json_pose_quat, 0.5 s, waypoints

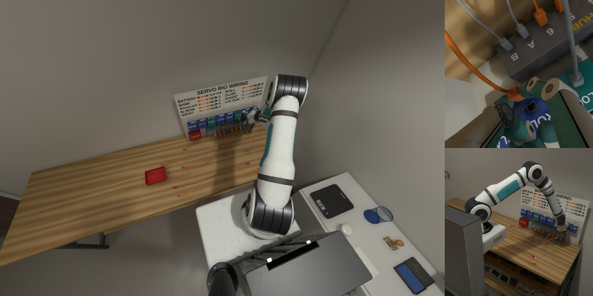R 705 -283 151, 65 0 -76, 76 0 65, 38, tips 0 28 100, 13 -4 146, 16 22 108, -15 20 107, -14 -4 147. Camera 11 161 950, 53 -18 -83, -33 -95 0
{"arm": {"position": [0.705, -0.283, 0.151], "rotation": [0.245, 0.664, 0.662, 0.248], "gripper": 0.038, "thumb": [0.000, 0.028, 0.100], "index": [0.013, -0.004, 0.146], "middle": [0.016, 0.022, 0.108], "ring": [-0.015, 0.020, 0.107], "little": [-0.014, -0.004, 0.147]}}

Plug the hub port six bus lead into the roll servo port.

{"arm": {"position": [0.705, -0.284, 0.151], "rotation": [0.246, 0.660, 0.665, 0.249], "gripper": 0.039, "index": [0.002, -0.002, 0.141], "ring": [-0.015, 0.021, 0.107], "little": [-0.002, -0.002, 0.141]}}
